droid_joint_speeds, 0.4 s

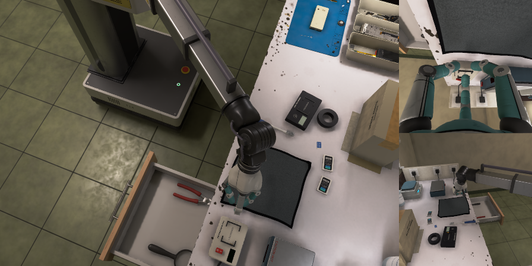R joints 41 182 182 -21 -67 -15, 681 -648 311, 8 -51 -86, 92 -29 26, 24, tips 0 -20 145, 17 10 145, -17 10 145. Torso joints 532. Camera 637 -836 1242, -14 35 -93, 93 36 0

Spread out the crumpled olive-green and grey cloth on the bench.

[0.04, -0.004, -0.004, 0.19, -0.16, 0.19, 0.77, 0.000, 0.000, 0.000, 0.004, 0.001, 0.000, 0.000, 0.000, 0.000, 0.000]
